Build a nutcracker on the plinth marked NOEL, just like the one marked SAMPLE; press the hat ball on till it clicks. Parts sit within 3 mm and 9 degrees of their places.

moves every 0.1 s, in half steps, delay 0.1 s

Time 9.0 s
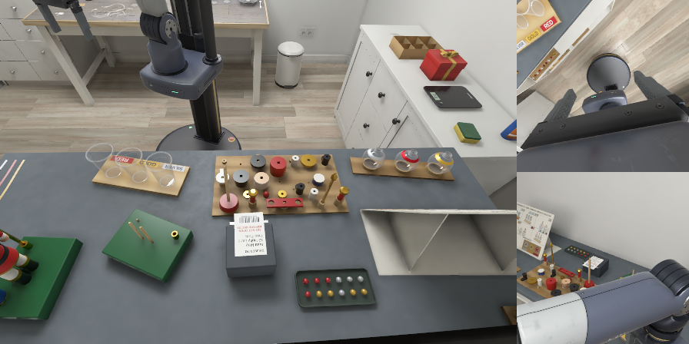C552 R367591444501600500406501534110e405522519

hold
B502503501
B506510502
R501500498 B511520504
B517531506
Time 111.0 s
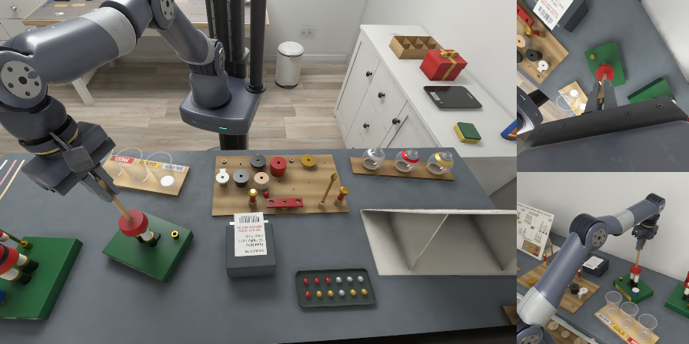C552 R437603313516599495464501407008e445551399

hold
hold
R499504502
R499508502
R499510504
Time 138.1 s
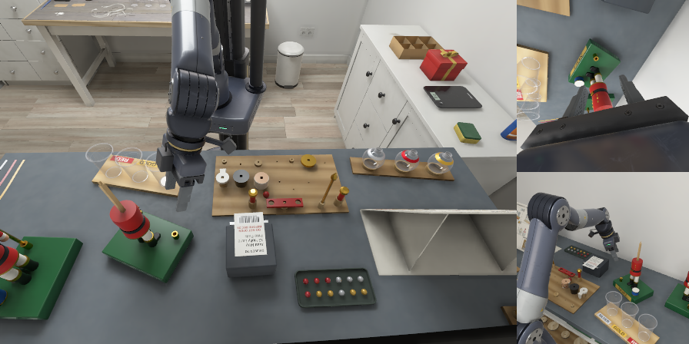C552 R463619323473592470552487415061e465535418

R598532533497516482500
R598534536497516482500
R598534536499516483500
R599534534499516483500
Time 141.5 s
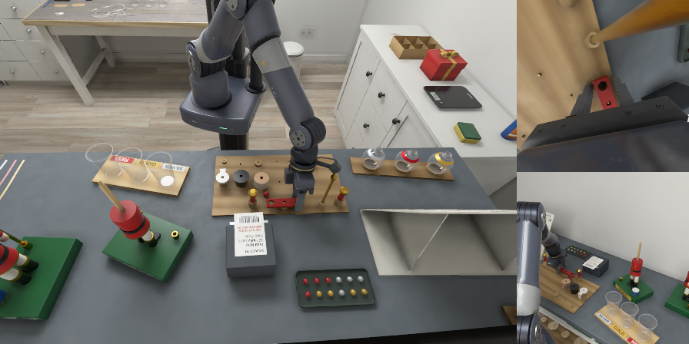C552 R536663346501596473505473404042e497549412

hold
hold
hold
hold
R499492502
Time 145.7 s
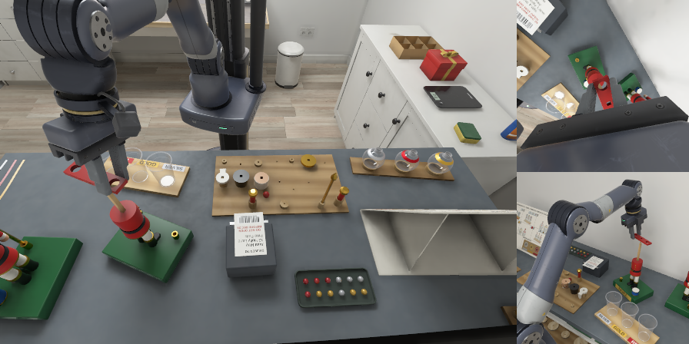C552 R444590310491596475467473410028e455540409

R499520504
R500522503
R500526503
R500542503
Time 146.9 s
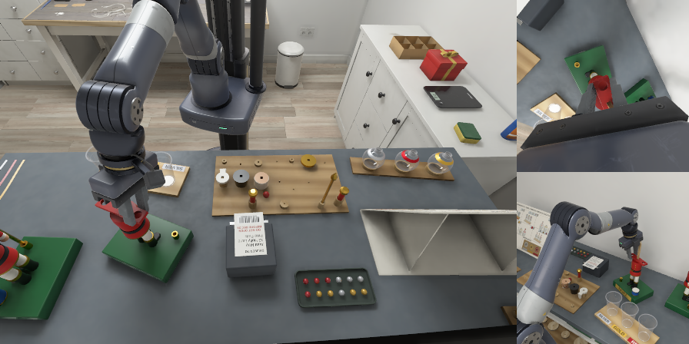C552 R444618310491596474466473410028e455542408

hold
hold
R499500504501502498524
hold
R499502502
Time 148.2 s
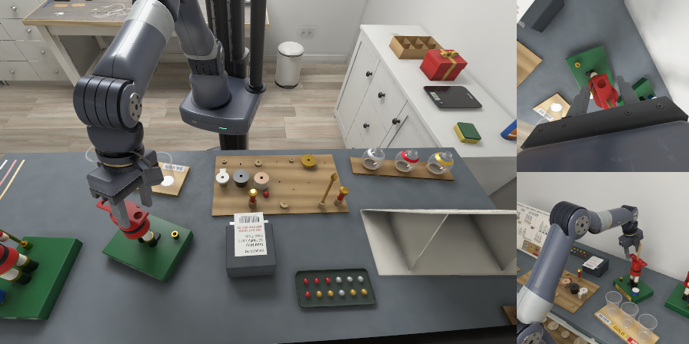C552 R445614310491596474464473411052e455541409

R515452526494546482500
R517462530492552478500
R518468531492554478500
R517470530494554479500
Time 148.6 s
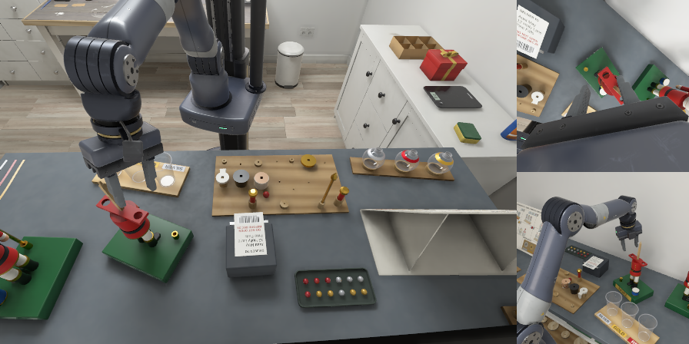C552 R448604315495596473434476429052e456536415

R517474530495552478500
R517476530497552476500
R517478530497554476500
R517482530497552476500
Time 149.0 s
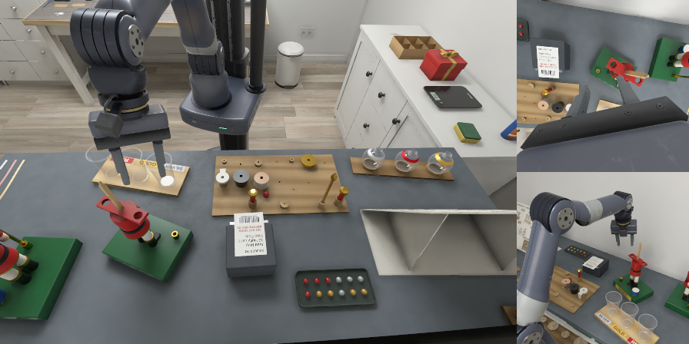C552 R452598322499595470408487462052e457532423

R517484530497552476500
R518486531498554475500
R517490530501552474500
R517492530501552474500
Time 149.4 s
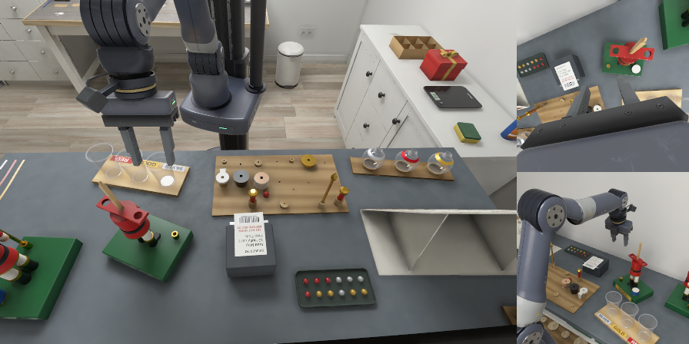C552 R456595328504594467400505502052e457528431

R518492528499552476500
R517494530501550474500
R517496530502550473500
R517498530502552473500
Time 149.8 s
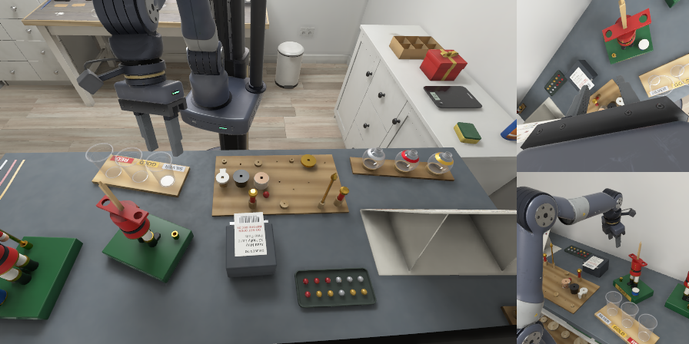C552 R461593335509593465414525545052e458526440

R518500528502552473500
R520504530502552473500
R517508530503550474500
R517512530505550473500
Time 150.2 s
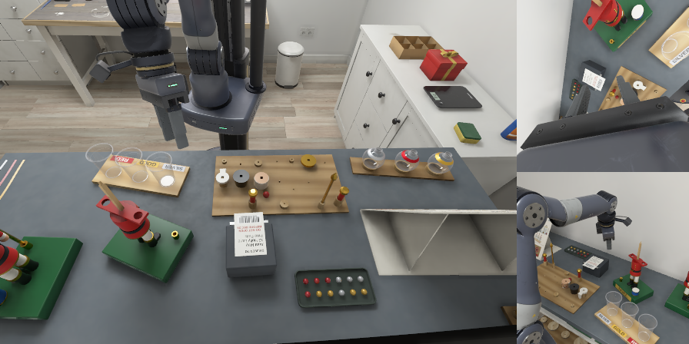C552 R464594340513592463440537571052e458524445

R515518529506550471500
R517524530506550471500
R518530528506550471500
R517538530507550470500
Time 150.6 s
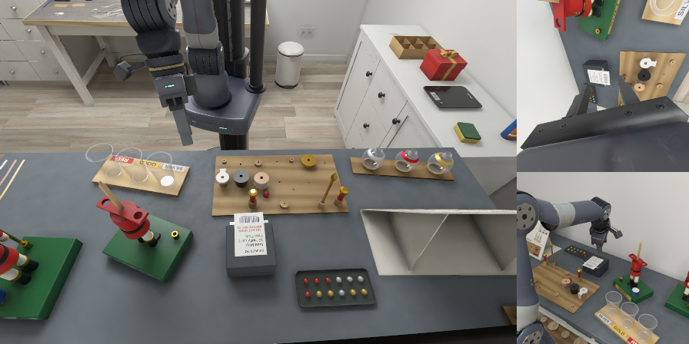C552 R468598346518590461480542588052e459523451

R517544530509548471500
R518550528509548471500
R518558528509548471500
R517566530509548471500
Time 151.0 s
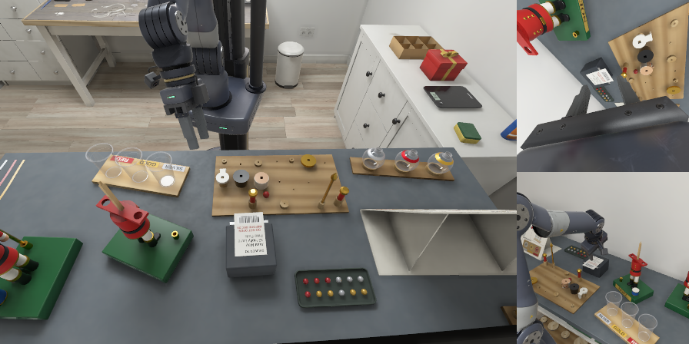C552 R472607352522588459524536590052e459523455

R517572530510548469500
R517578530510548469500
R515582529510548469500
R516582527512542471500
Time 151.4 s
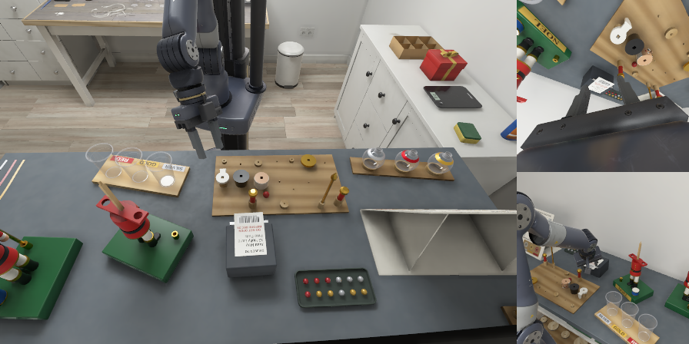C552 R476623358527586456562519576052e459523452

R515576523511536475500
R510566516507526482500
R502554510503514490500
R499540504
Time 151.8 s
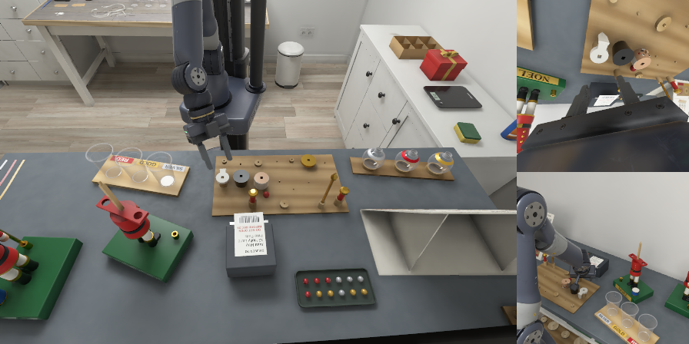C552 R480642363530584455583500555052e460525440

R497526503500502500500
R499516502
R500508500
hold
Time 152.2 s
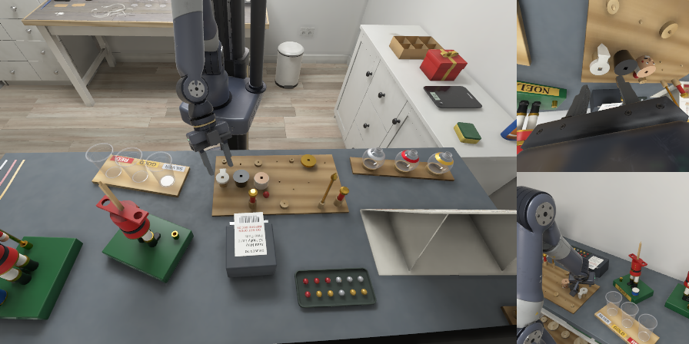C552 R480647363530584454584499554052e460527436

R499500502
hold
hold
hold
R499510502
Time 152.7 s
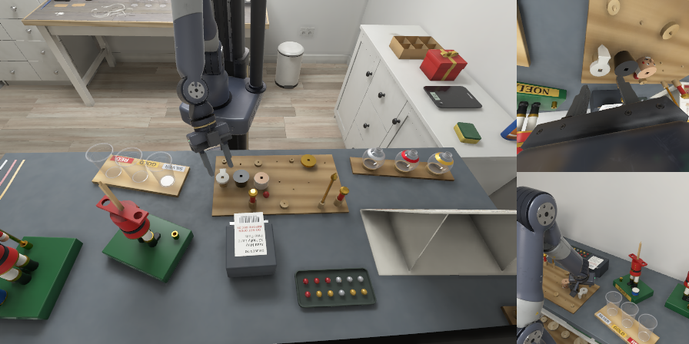C552 R480648363530584454584499554052e460527435

R499520502
R499530502
R499536502
R499530502
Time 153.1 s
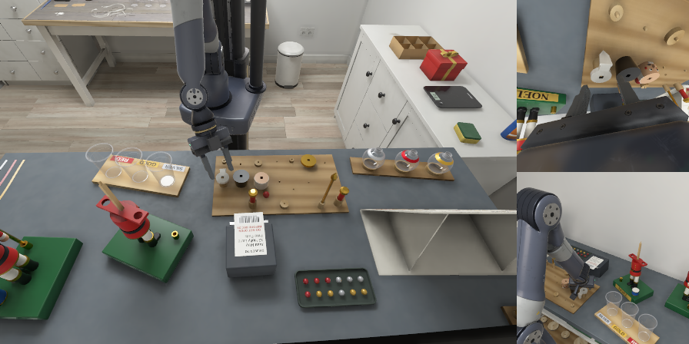C552 R480653363530584454584499554052e460528431

R499518502
hold
R499500502
hold
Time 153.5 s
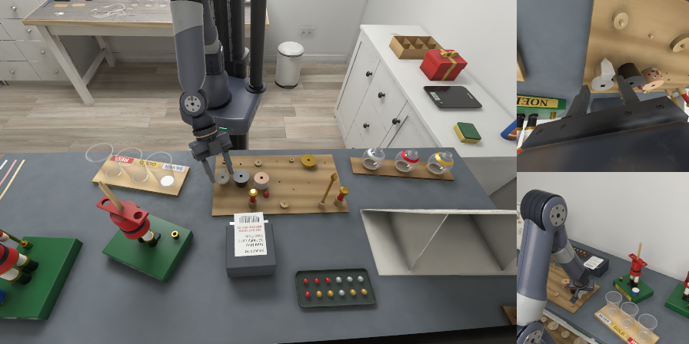C552 R480656363530584454584500554052e460530426

hold
R499500502500500500460
R499500502500500500460
R499498502500500500460
R500498500500500500460
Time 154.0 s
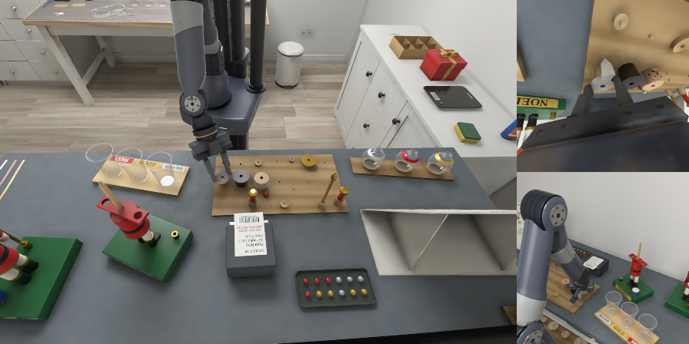C552 R479656363530584454584500554039e460530426

hold
hold
R499492502
R499478502
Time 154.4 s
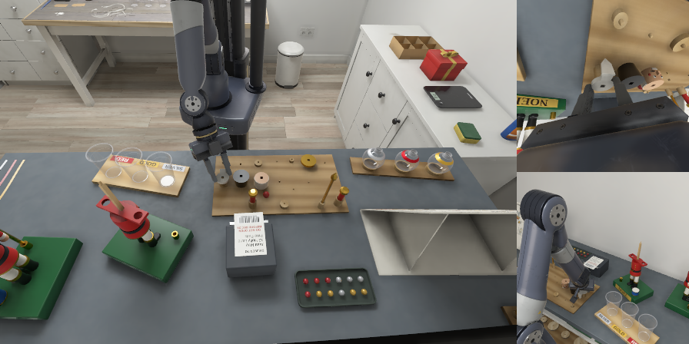C552 R480656363530584454584500554039e460530426

R499456502
R500432500
R500410500
R497400500
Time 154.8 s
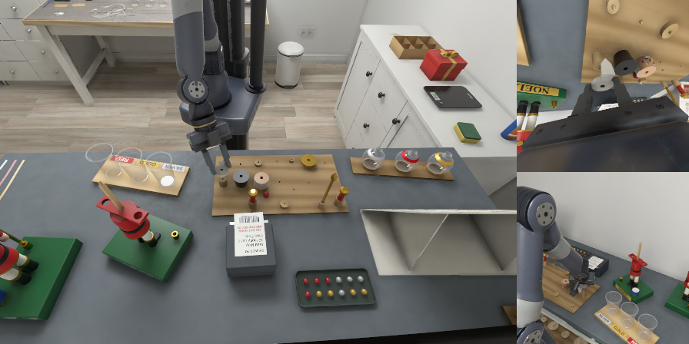C552 R480645363530584454584500554039e460527436

R488398490501504498500
R469404469501508498500
R456414453502512501500
R450420442502514501500
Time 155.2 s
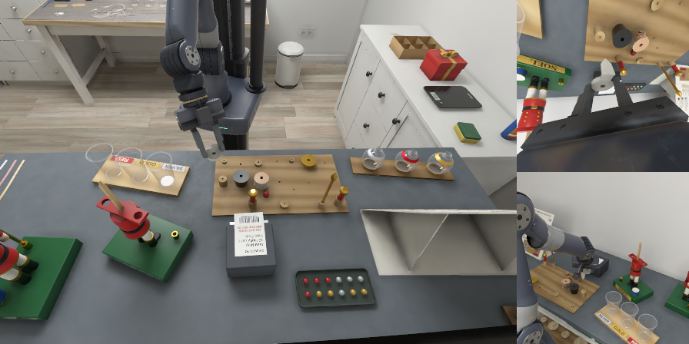C552 R475623359528584454586499551039e459523453

R445424438502514501500
R444428437500514500500
R444430437499516502500
R442430435499516502500
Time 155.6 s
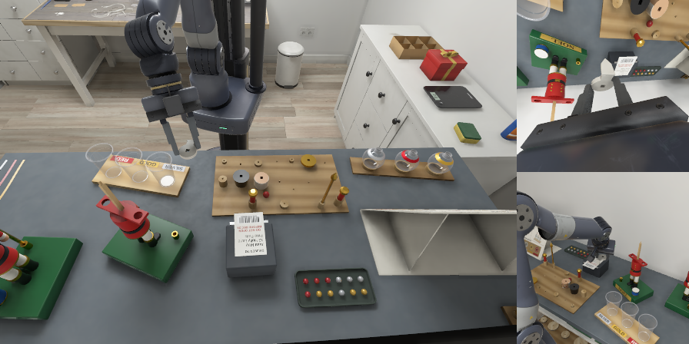C552 R463606345523585452591499541039e458523452

R445432435500516500500
R442432433500516500500
R439432433497516500500
R440434434497516500500
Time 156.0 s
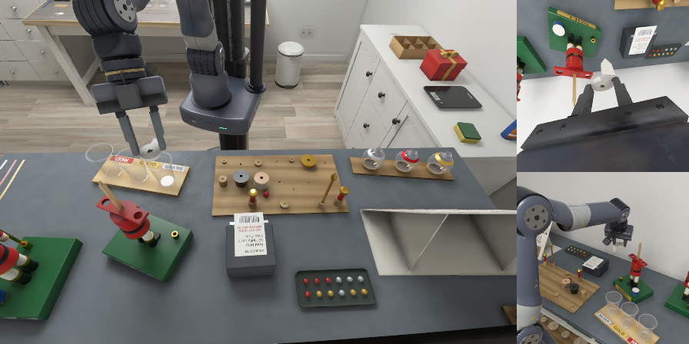C552 R451591331517585450595499530039e456525443

R444438437497516500500
R450448442497516500500
R458462454497512500500
R470484470498508499500
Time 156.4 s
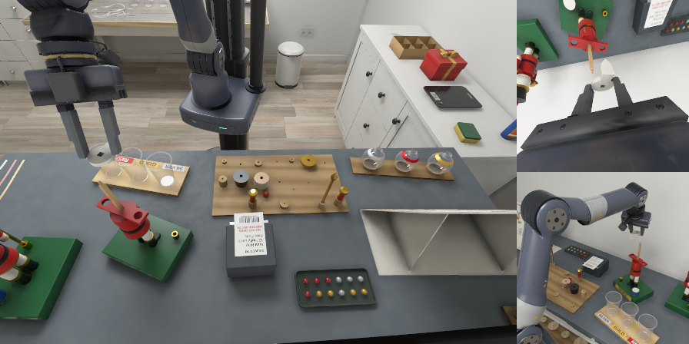C552 R439579317510584447598500519039e452528432

R483502483
R492514494499502502500
R497514500
R500508503
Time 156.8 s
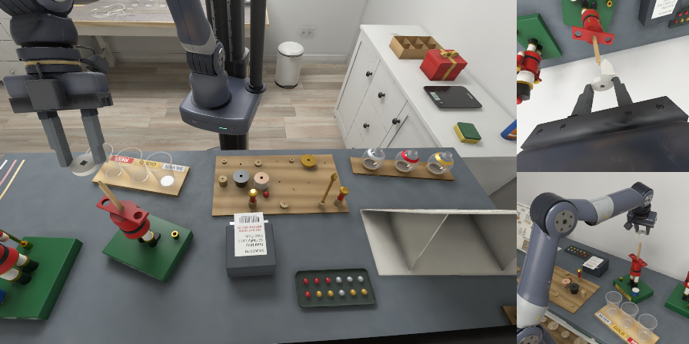C552 R436580313509584446599500516039e450530427

R500502503
hold
hold
R499512502
R499524502500502500500
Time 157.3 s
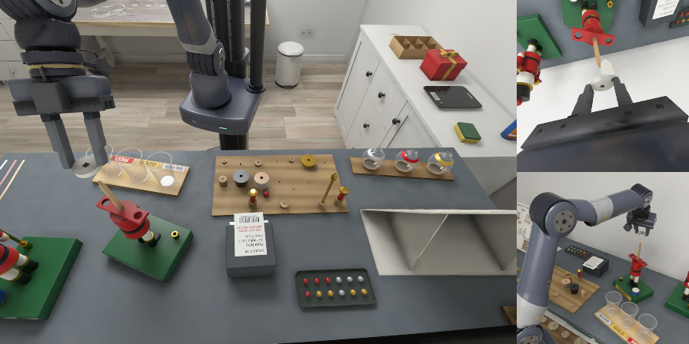C552 R436581314509584446599500516039e450530428

R499532502
R500532503500502500500
R500530503
R499524502
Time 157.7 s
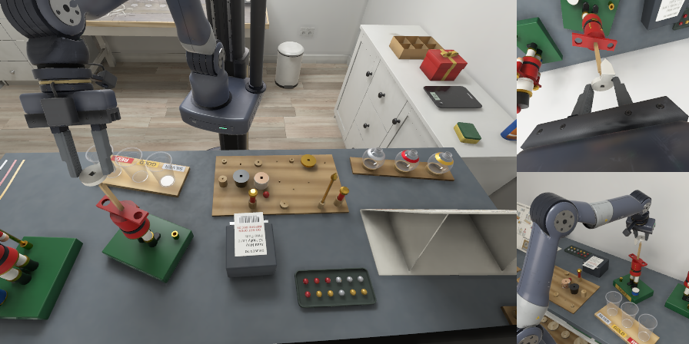C552 R436588313508584446599500514039e450530427

R499520502
R500522503
R500534503
R499548502
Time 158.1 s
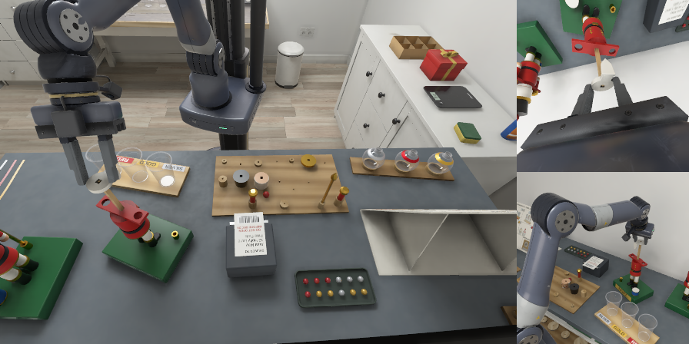C552 R436593313508584446599500514039e450531427

R499558502
R499564502
R500560503
R499552504
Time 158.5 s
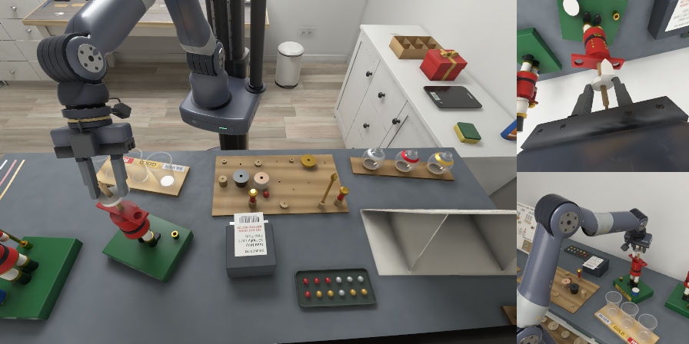C552 R436605313508584447599500514039e449532424

R500538503
R499522502
hold
hold
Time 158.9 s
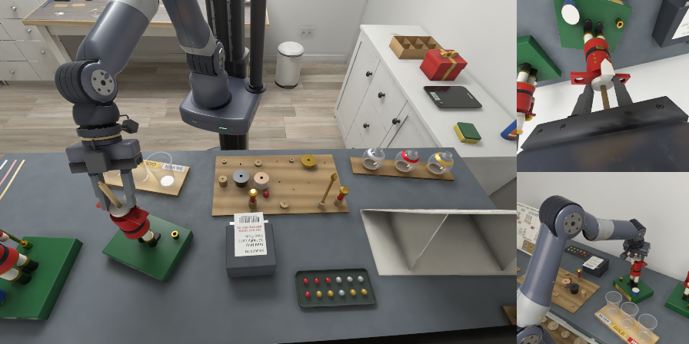C552 R436614313508584446599500514039e449533422

hold
R500498503500500500510
R500500503500500500509
hold
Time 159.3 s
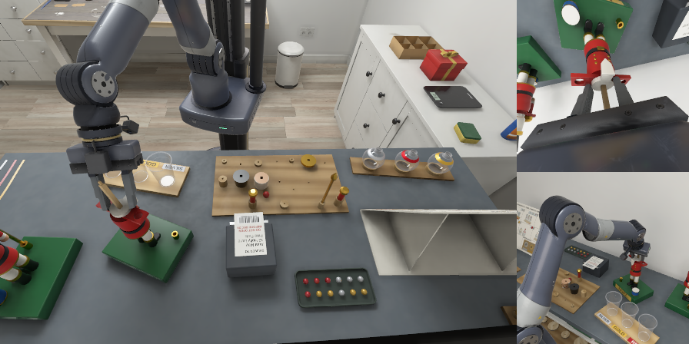C552 R436615313508584446599500514045e449533421

hold
R499492502
R499480502
R499458502
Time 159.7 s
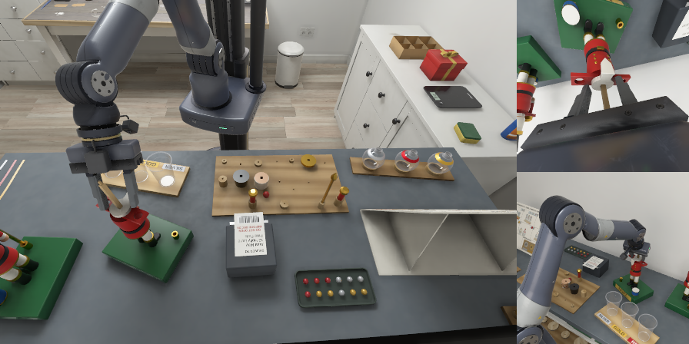C552 R436614313508584447599500514048e449533422

R499432502
R500410503
R500400503
R503400503
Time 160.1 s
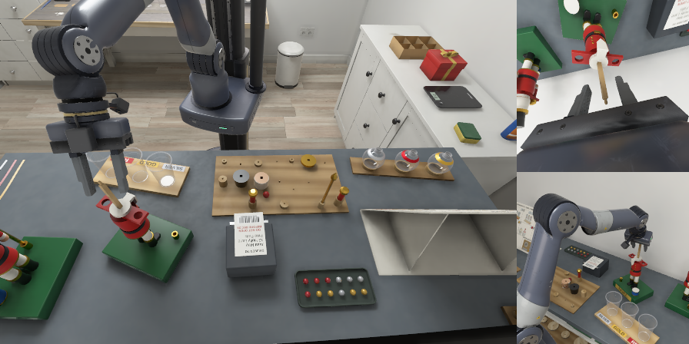C552 R436595314508584446599500514048e450531426

R509404505502498501500
R530434515505490504500
R561492530511480509500
R580536539514474512500
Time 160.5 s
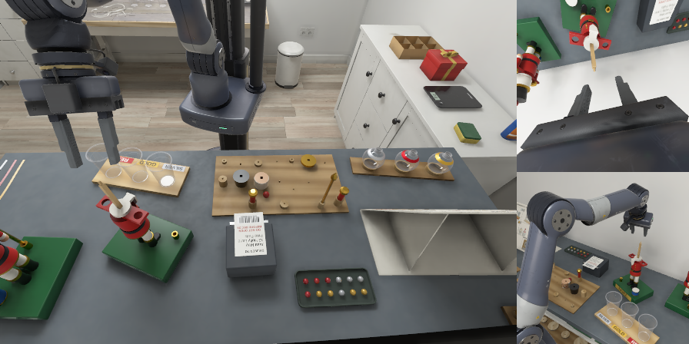C552 R443583317509586451598503522048e453529429

R586552541514472512500
R581558540515474510500
R580560539514474509500
R578562537514472509500
